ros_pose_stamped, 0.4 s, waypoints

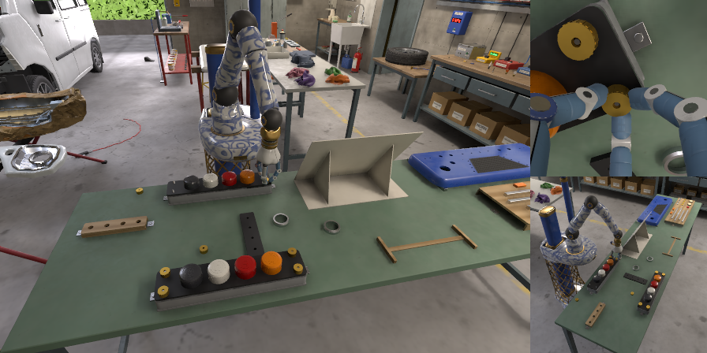R 410 117 64, -2 -6 -100, 83 55 -5, 16, tips 0 -18 146, 12 10 145, -11 10 145. Base. Camera 1300 -68 700, -81 16 -57, 19 98 1
pose: {position: {x: 0.4103, y: 0.1167, z: 0.0643}, orientation: {x: 0.474, y: 0.880, z: -0.030, w: 0.006}}
gripper: {position: 0.0160}
thumb: {thumb_x: 0.0000, thumb_y: -0.0180, thumb_z: 0.1460}
index: {index_x: 0.0116, index_y: 0.0099, index_z: 0.1454}
middle: {middle_x: -0.0113, middle_y: 0.0096, middle_z: 0.1453}
base: {forward: 0.0000, left: 0.0000, turn_left: 0.000}

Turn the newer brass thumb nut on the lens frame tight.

pose: {position: {x: 0.4101, y: 0.1175, z: 0.0710}, orientation: {x: 0.467, y: 0.884, z: -0.029, w: 0.009}}
gripper: {position: 0.0033}
thumb: {thumb_x: 0.0000, thumb_y: -0.0191, thumb_z: 0.1461}
index: {index_x: 0.0107, index_y: 0.0098, index_z: 0.1455}
middle: {middle_x: -0.0114, middle_y: 0.0083, middle_z: 0.1454}
base: {forward: -0.0001, left: 0.0001, turn_left: 0.000}
